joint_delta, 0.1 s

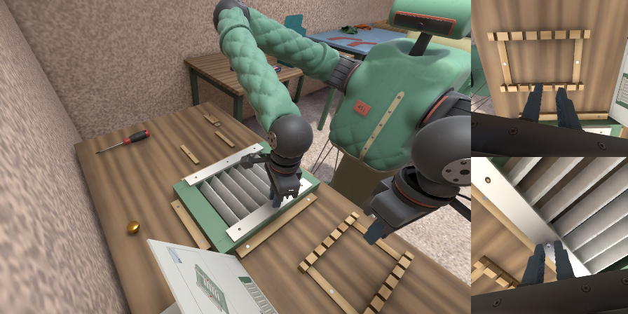R joints 116 18 -110 103 -68 74 -81, 702 89 70, 0 0 -100, -38 -93 0, 16. L joints 114 61 -97 119 106 -96 139, 642 298 158, 0 0 -100, 99 -16 0, 22. Torso joints 465. Camera 990 321 532, -42 -62 -67, -84 54 3

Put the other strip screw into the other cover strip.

R521518510505520521464500 L501500500500501499500500 T499
